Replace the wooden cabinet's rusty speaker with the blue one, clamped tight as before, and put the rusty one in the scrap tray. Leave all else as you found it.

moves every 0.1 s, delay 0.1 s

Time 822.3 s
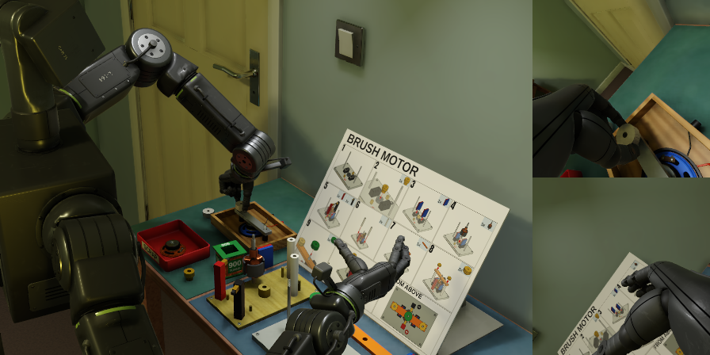C527 R540659505498484599600499502081t513490603i518589604m503590605r489590602l476588586e471682406 L484708625499600501541501409013t513479605i513443605m505463562r492466556l482467551e436618616

L499502500499554500500t501481494i503517494m500500497e461503522
L499502499499561500500r500500497l501500498e445517530
L500502499499565499500t501481494i502517494m500500497l501500498e432533533
L500501499500566499500i502518494r500500498e427541529
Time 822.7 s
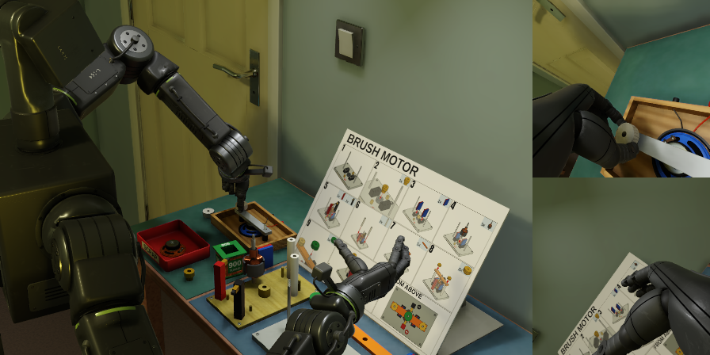C527 R540659505498484599600499502081t513490603i518589604m503590605r489590602l476588586e471682406 L485708625499600499485499401010t513476604i514444605m505463559r492467553l483467548e426618622

L499501500500566499500m500500497r500500498l500500498e426542522
L499501500501566499500r500500498l500500498e436534513
L499501501500567499500e447523507
L499501501500566499500t504483495m500500498r500500498l500500498
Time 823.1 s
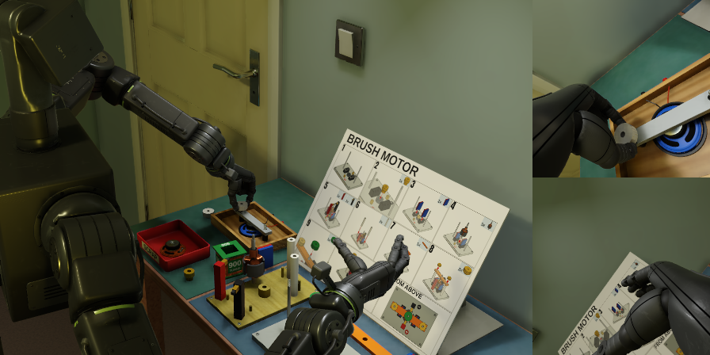C527 R540659505498484599600499502081t513490603i518589604m503590605r489590602l476588586e471682406 L485708625498600500423498436010t512476604i513444605m505463556r492467551l482467546e404630629

L499501501499562499500e478506501
L499501501499557498500
L500501501499554498500m500499498r500499499l500499499e499509501
L500501501499553498500
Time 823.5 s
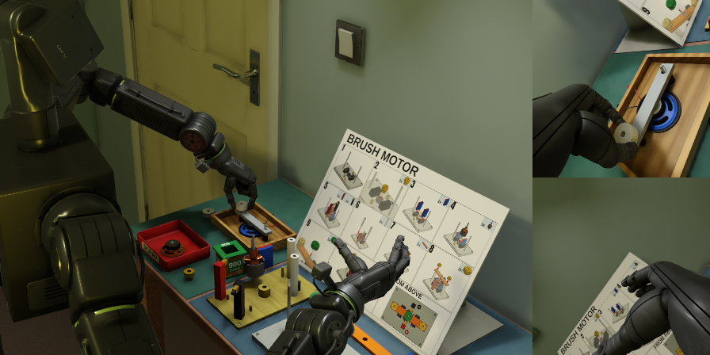C527 R540659505498484599600499502081t513490603i518589604m503590605r489590602l476588586e471682406 L484708625497600500400497499010t513476604i513444605m505463554r492467549l482467544e394633630

L501501500499555498500
L501501499498560499500
L501501499498564499500t500483494r500499499l500499499
L501501499497566499500e548515492
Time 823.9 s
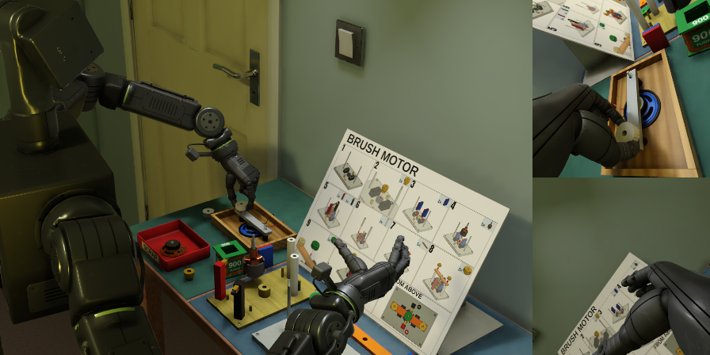C527 R540659505498484599600499502081t513490603i518589604m503590605r489590602l476588586e471682406 L485708626498600502413497550010t515476604i513444605m505462552r492466548l482466544e398637630

L500501498497554499500
L500501498498535499500
Lt499483495r499499499l500499500
hold
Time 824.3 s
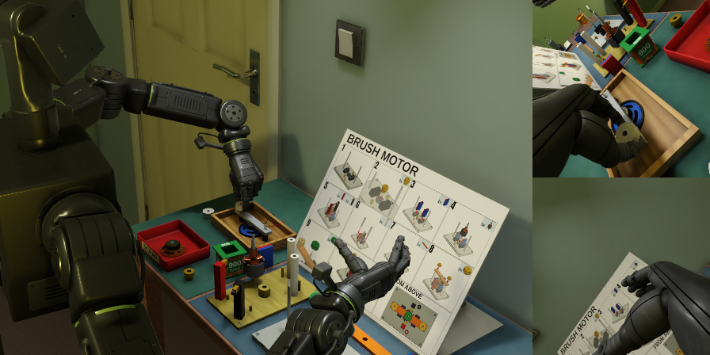C527 R540660505498484599600499502081t513490603i518589604m503590605r489590602l476588586e471682406 L485708626500600501460499592010t515476604i513445605m505462552r492465548l482465543e411641628

hold
hold
L499500499t499487496i501512496
L499498499499499501500t500496499i501504499
L499498499499497501500t500501500i500499500
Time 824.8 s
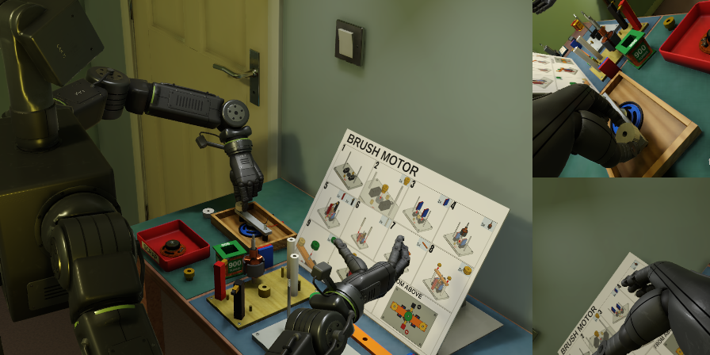C527 R540659505498484599600499502081t513490603i518589604m503590605r489590602l476588586e471682406 L485708626500600501463499593011t515477604i513445605m505462552r491464547l481464543e412642628

L499498499499492500500t500501500i500499500
L499499499500478500500t500502500i500498500e482493504
L499499499500462500500t500502500i500498500
L498499500501446500500t500505500i500495500m500501502r500500501l500500501
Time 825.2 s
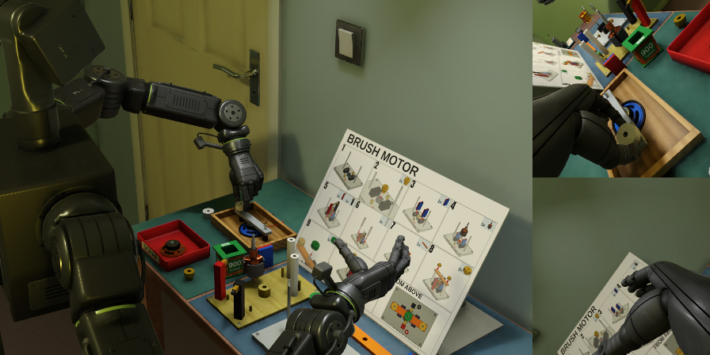C527 R540659505498484599600499502081t513490603i518589604m503590605r489590602l476588586e471682406 L485708626499600501451499587015t515480604i513442605m505462552r491464547l481464543e410641628

L498499500501436500500t499505500m500500505r500501503l501503503
Re502500501 L498499499500436499500m500500506l500501503e467481503
L499498498499441497500t499502500m500500505r500501505l501501504
L500498496499445497500t499500500m500500504l500500503e484490501
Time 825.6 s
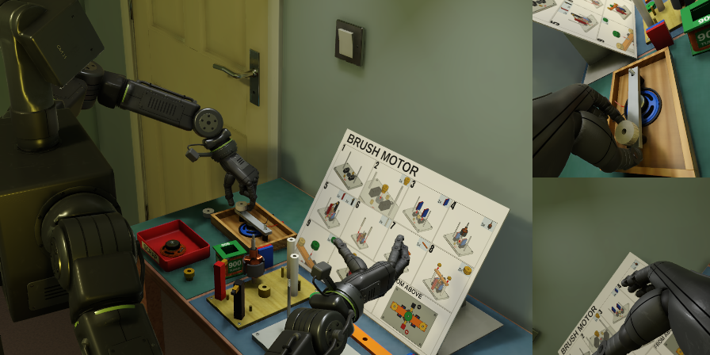C527 R540659505498484599600499502081t513490603i518589604m503590605r489590602l476588586e471682406 L484708626497600502407497538022t514484604i513438605m505463558r491465550l481466545e398636630

Re500502500 L500498496499446498500t499500500i500499500m500501504r500500503e490500500
L501498498500445498500r500500502l500500501
L501497500501440498500r500500502l500500501
L502497501502434497500
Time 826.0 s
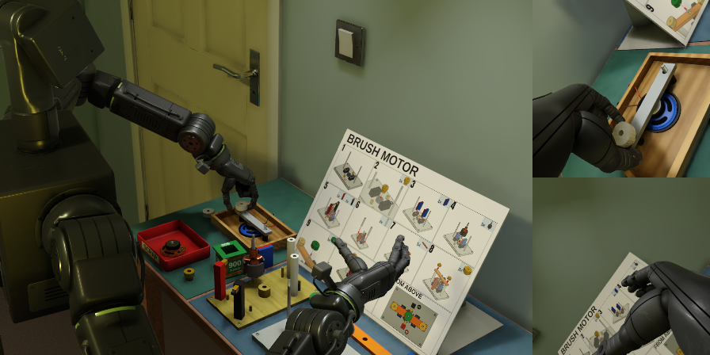C527 R540659505498484599600499502081t513490603i518589604m503590605r489590602l476588586e471682406 L484708625497600500402497479022t513485604i513437605m505464562r491466554l481466548e393635630

L502497501502429497500l501500501
L502497501502426498500e548503496
Re500501500 L501499499501425499500e565487490
L500500499501425500500l500501501e581462480
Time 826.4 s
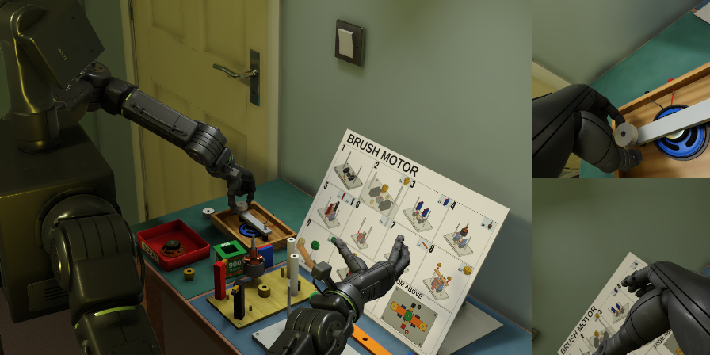C527 R540659505498484599600499502081t513490603i518589604m503590605r489590602l476588586e471682406 L485708625499600498444498417022t513485604i513437605m505464562r491466555l482466549e401637630

L499498500502424501500r500501501e588445468
L498496503504424502500e585447459
L498493504504435501500e567459460
L499493503503458501500
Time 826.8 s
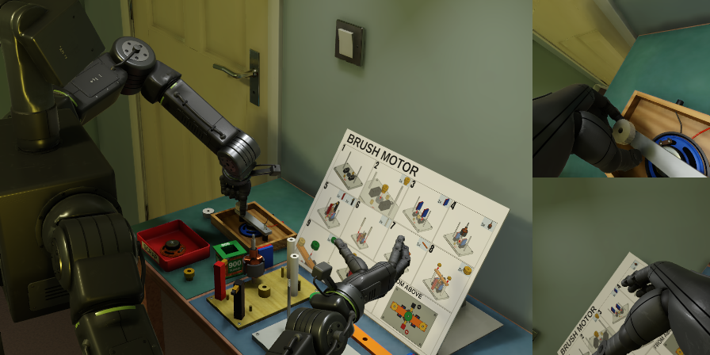C527 R540660505498484599600499501081t513490603i518589604m503590605r489590602l476588586e471682406 L485709625500600498522498403022t513485604i513437605m505464562r491467556l482467550e426625622

L499495501502479500500
L499497501
hold
hold
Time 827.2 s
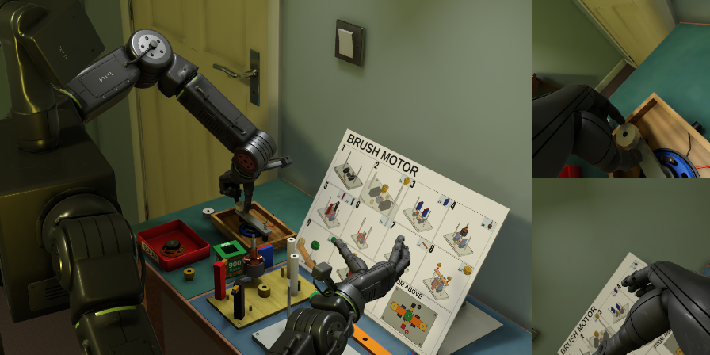C527 R540659505498484599600499502081t513490603i518589604m503590605r489590602l476588586e471682406 L485708625500600500547500412022t513485604i513437605m505464562r491467556l482468550e436619616

L499500500t500497500i500502500
L499500501t500495500i500507500
L499500501500501500500t500495500i500509500
L499500501500502500500t500496500i500504500
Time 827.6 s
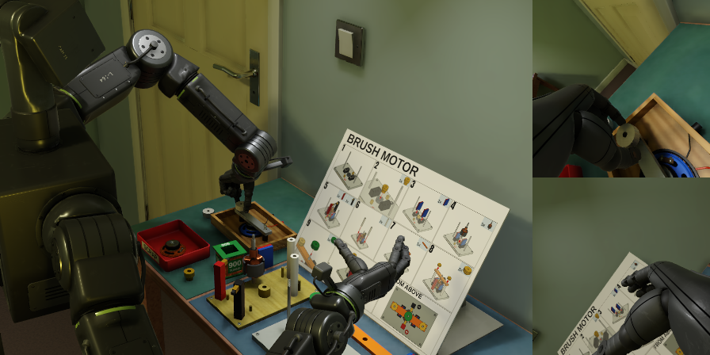C527 R540659505498484599600499502081t513490603i518589604m503590605r489590602l476588586e471682406 L485708625500600501548500412017t513481605i513441605m505464562r491467556l482468550e436619616

L499500500500505500500t500496500i500504500
L499500500500510500500t499500500i499500500
L499500500500524500500t500493498i501507498m500500499r500500499l501500499
L499501500499540500500t501486496i502514496m500500497r500500497l501500498
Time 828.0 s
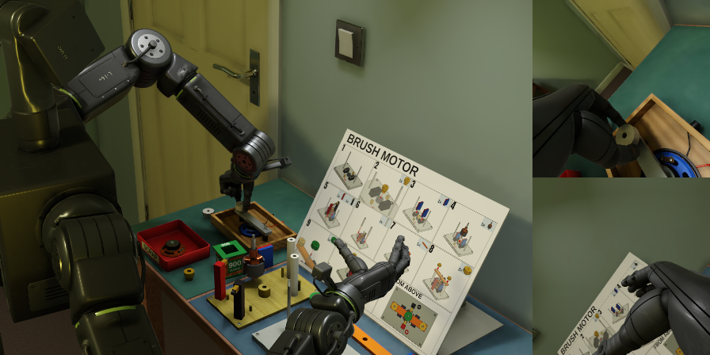C527 R540659505498484599600499502081t513490603i518589604m503590605r489590602l476588586e471682406 L485708626500600501541501409013t513479605i513443605m505464562r491467556l482468550e436619616

L499501499499554500500t501482494i503518494e462501521
L499502499499561500500m500500497r500500497l501500498e447518529
L499502499500565500500t501482494i502517494m500500497l501500498e434532532
L499501499500566500500t501483495r500500498e427540529
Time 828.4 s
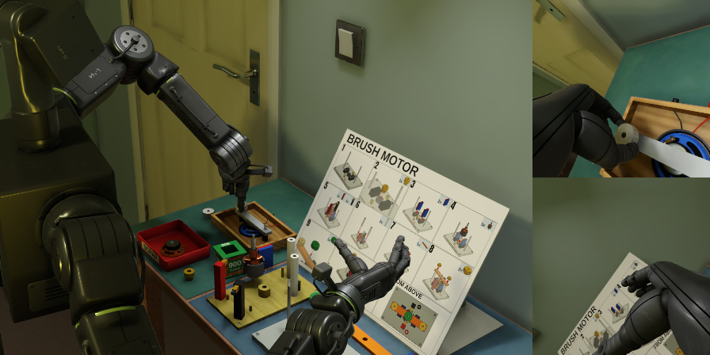C527 R540659505498484599600499502081t513490603i518589604m503590605r489590602l476588586e471682406 L485708625499600499485499401010t513477604i513445605m505464559r492467553l483467548e426619622

L499501500500566499500i503518494m500500497r500500498l500500498e425542522
L498501500500566499500e433534514
L498501501500567499500m500500497r500500498l500500498
L498501501500566499500e466510502
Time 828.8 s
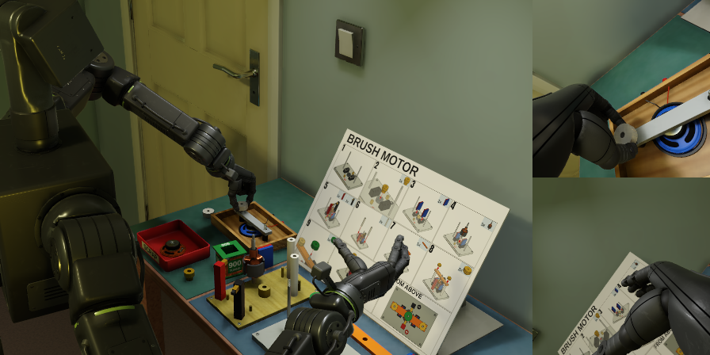C527 R540659505498484599600499502081t513490603i518589604m503590605r489590602l476588586e471682406 L485708625498600499429498430010t512476604i513444605m505464556r492467551l482467546e404631629

L499501501500562499500e478506501
L499501501499557498500m500499499r500499498l500499499
Re500500500 L500501502499554498500e499512500
L500501502499552498500
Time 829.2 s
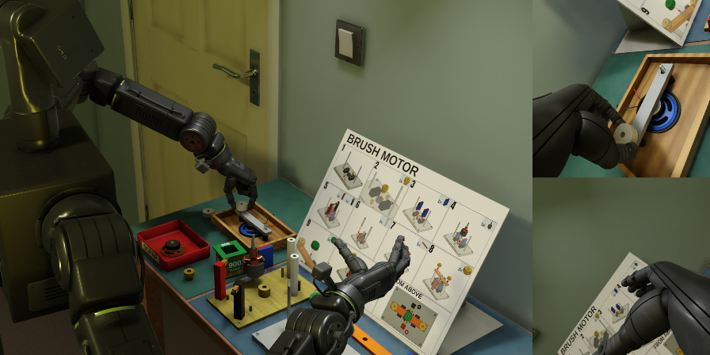C527 R540659505498484599600499502081t513490603i518589604m503590605r489590602l476588586e471682406 L485708625497600501400497492010t512476604i513444605m505463554r492467549l482467544e395633630

L500501501499555498500
L500501500498560499500
L501501499498564499500
L501501499497566500500
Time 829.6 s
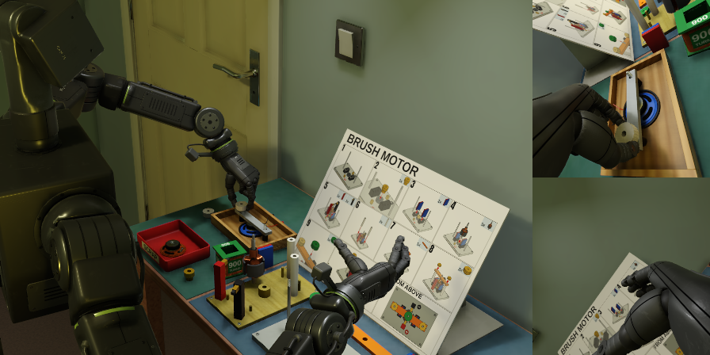C527 R540659505498484599600499502081t513490603i518589604m503590605r489590602l476588586e471682406 L485708626498600502418497557010t515476604i513444605m505463553r492466548l482466544e398638630

L500501499497554499500
L500501499497534500500t498484495r500499499l500499499e531506493
L500501499498516500500
hold
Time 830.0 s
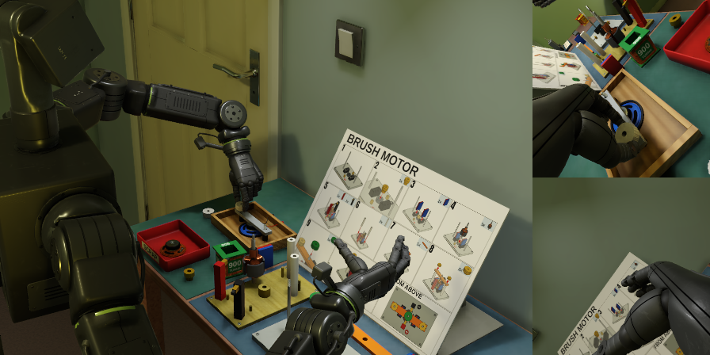C527 R540659505498484599600499502081t513490603i518589604m503590605r489590602l476588586e471682406 L485708626500600500460500592010t515476604i513445605m505463553r492465548l482466543e410642628

hold
Li503519494r499499500l500499500
L500500499500500500500t499488497i502513496r500499500
L499499499t500496499i501504499l500501500
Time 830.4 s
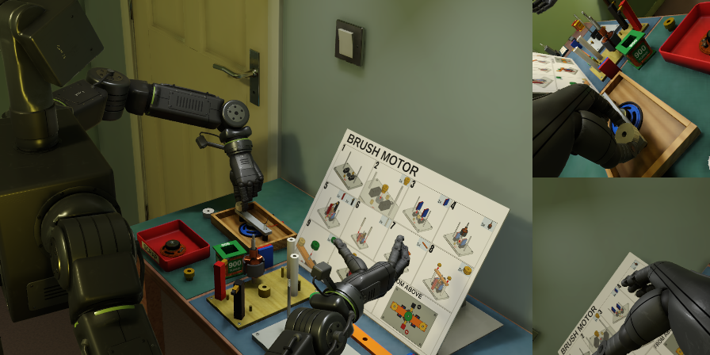C527 R540659505498484599600499502081t513490603i518589604m503590605r489590602l476588586e471682406 L485708626500600500463500593010t514477604i513445605m505463553r491465547l482465543e412642628

L499498500500499500500t500501500i500499500r500501500l500501500
L499498500500497500500i500498500r500501500
L499498499500491500500t500502500i500498500
L499499499500476500500t500502500i500498500
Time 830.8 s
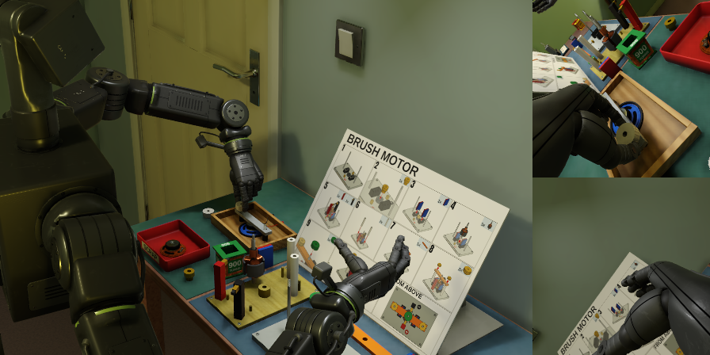C527 R540659505498484599600499502081t513490603i518589604m503590605r489590602l476588586e471682406 L485708626500600501461500592013t515479604i513442605m505463553r492465547l481466543e411642628

L499499499500460500500t500506500i500496500m500500502r500500501l501500501
L498500500500444500500t499505500m500500505r500500503l501502502e459488506
L498499500500436500500i500497500m500501506r500499504l501501504
L499499499500436499500t499501500m500501506r500501505
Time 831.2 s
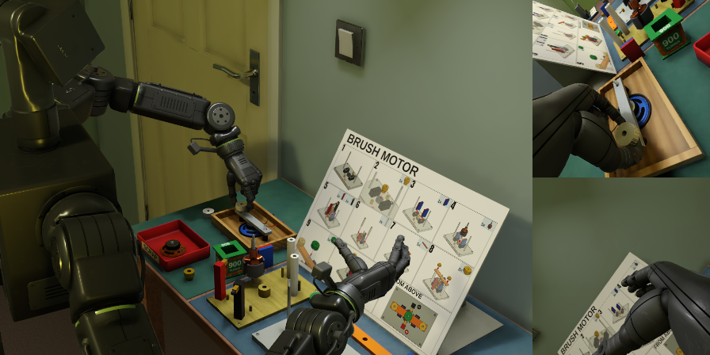C527 R540659505498484599600499502081t513490603i518589604m503590605r489590602l476588586e471682406 L485708626498600502425498566020t514484604i513439605m505463557r492465549l482467544e403640629

L500498497500440498500m500500504r500500503l500500502
L500498496499444497500t499500500i500499500l500500503
L500498496499445497500m500500501r500500502
L500498498500444497500m500500501r500501502
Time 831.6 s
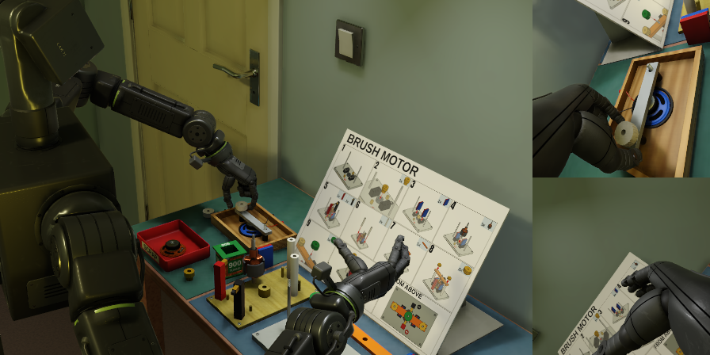C527 R540659505498484599600499502081t513490603i518589604m503590605r489590602l476588586e470682406 L484708626497600501400497506021t513484604i513437605m505463561r492465553l482467548e394635630

L501497500501439498500r500500502l500500501
L502497501502433498500r500500501l500500501e526508499
L502497501502428498500
L502497501502425498500e552501495
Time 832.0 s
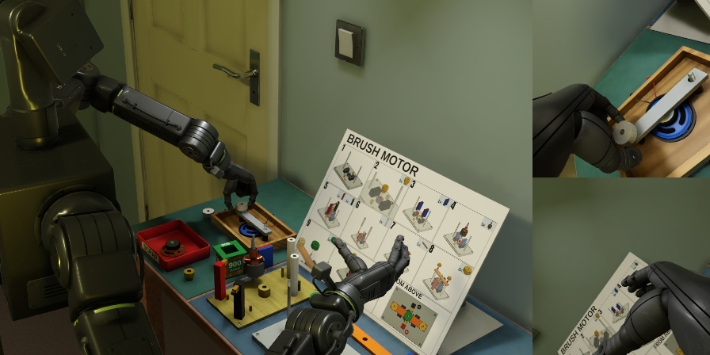C527 R540659505498484599600499502081t513490603i518589604m503590605r489590602l476588586e471682406 L484708625498600499418497443022t513484604i513437605m505464562r492466555l482467550e396637630

Re502501500 L501499499502425499500e568482489
L500499499502425500500e583458478
L499498501503424501500e588444466
L498495504503424501500e583448458
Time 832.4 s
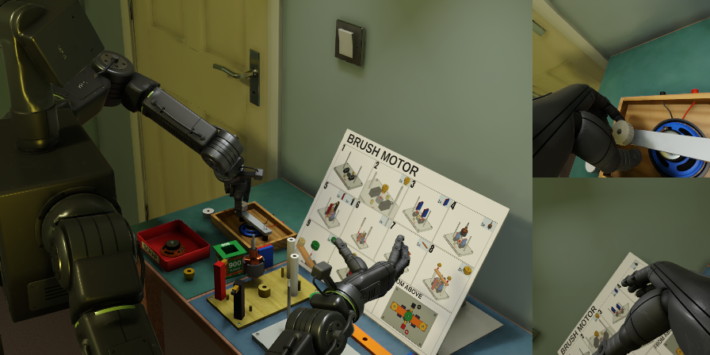C527 R540659505498484599600499502081t513490603i518589604m503590605r489590602l476588586e471682406 L485709624500600497485497401022t513484604i513437605m505464562r492466555l482467550e414633628

L498493504503440501500e562462462
L499493502503462500500
L499495501
hold
